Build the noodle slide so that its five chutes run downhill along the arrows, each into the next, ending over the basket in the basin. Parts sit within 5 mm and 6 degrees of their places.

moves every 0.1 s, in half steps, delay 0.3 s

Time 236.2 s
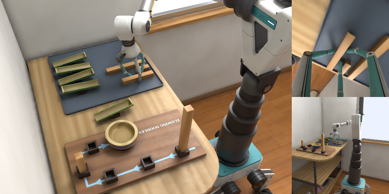C545 R490732512516599507461500592047t500470699i526515699m474515699e523639584

Rt500508498i489494497m511494497
Rt500509498
Rt500508499i494495499
R504490500t500510498i498495499m503495499
R504480500m501494499
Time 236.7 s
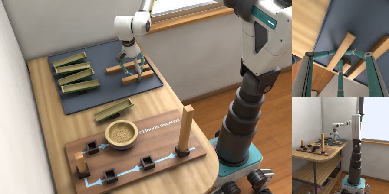C545 R489732512516599507461500592028t500476699i515511698m485511698e523639584

R503462501t500509498i499494499m501493499
R502444499
R502434499
R503432498t500508498i496496499m504495499
R502446499
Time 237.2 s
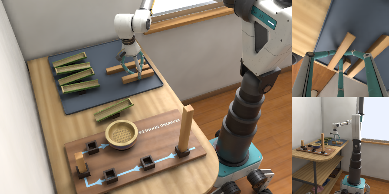C545 R490727512515599507461500592027t500476699i515511698m485511698e524637585

R502464499
R502480499
hold
Ri498495499
hold
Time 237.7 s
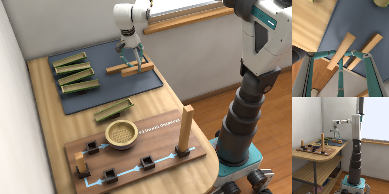C545 R489718512515599507461500592027t500476699i514511698m486511698e524635586

hold
R502492489
R498486475500498500500
R495474444498496504500e469502470
R489464417497490509500e456502457
R489460398492482517500i498494499m503494498e455502455
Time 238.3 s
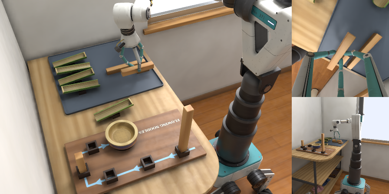C545 R489717511515599507461500592027t500476699i514511698m486511698e523635585

R490460395489474524500
R492464398484468527500
R492466406481466529500
R493468407479464530500
R491470408476464530500
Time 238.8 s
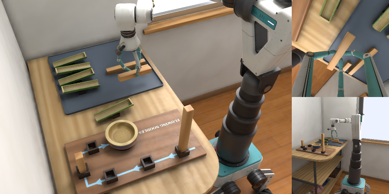C545 R486711493504600503450500587026t500476699i514510698m486511698e515636577

R491472408476464530500
R489472409475464528500
R491474411474464526500
R491476411473464524500
R489476412472464523500e501510497
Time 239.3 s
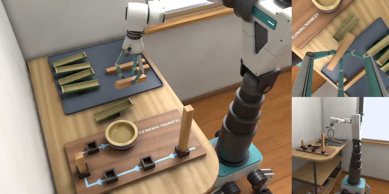C545 R482705474486598487431500572026t500476699i514510698m486511698e512638573

R488476410469464522500e502508499
R488478410468464521500i498494498m502493498e503508501
R488480410467464519500
R486482412468464516500
R485482410468464516500i497496499m504496499
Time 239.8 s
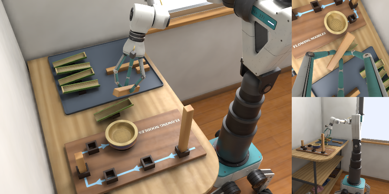C545 R479701455477591464415500553026t500476699i514510698m486510698e511640571

R482484409466464514500
R482486409464464514500
R482486409463464512500
R482486409463466509500
R481488408464466507500
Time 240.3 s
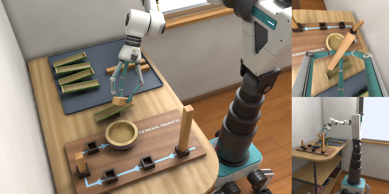C545 R476697436480578440405500531026t500476699i513511698m487511698e510644568

R480492406463464505500e478510462
R478496407463464505500e474512452
R478496407463464502500
R477498405463466502500
R476500404464466499500
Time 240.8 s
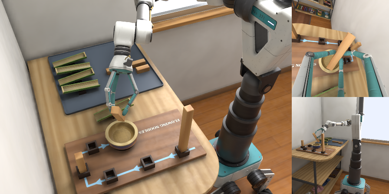C545 R473695417495560420400501507026t500476699i513511698m487511698e506648561

R478504403463466498500
R480508401463466495500
R481514403463466495500
R483522406465466494500
R484534413470470493500
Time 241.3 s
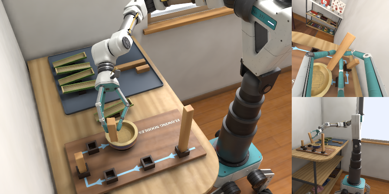C545 R468695398515539409401500484026t500476699i513511698m487511698e501657544

R488544422474476493500
R494548439482484495500
R497546459
R499532477494496499500
R501520490
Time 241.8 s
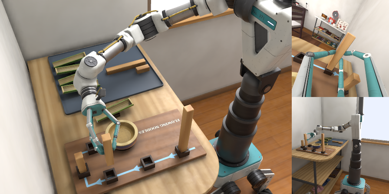C545 R466700381535520408406500465026t500476699i513511698m487511698e502672516

hold
hold
hold
hold
R503502498
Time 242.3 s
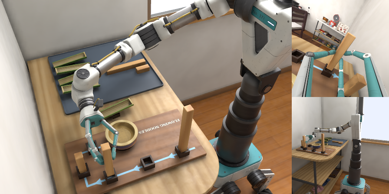C545 R466705378536517408407500463026t500476699i513511698m487511698e503674509

R504504500500502500500
R504510500500504500500
R503514501
R502522499
R502528499
R503532498
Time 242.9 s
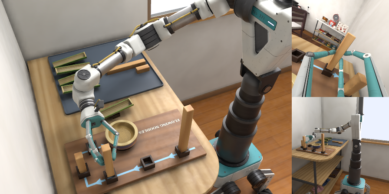C545 R466706378535517408407500464026t500476699i513511698m487511698e504675510

R504534500e504504483
R504526500i498494499m502495499
R503518501
hold
R502502499
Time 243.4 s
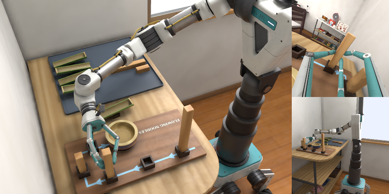C545 R466712378535517408406500465026t500476699i513511698m487511698e505677508

Ri497496499
hold
hold
Rt500504499i499498499m501498499
Rt500499500i501500500m499500500
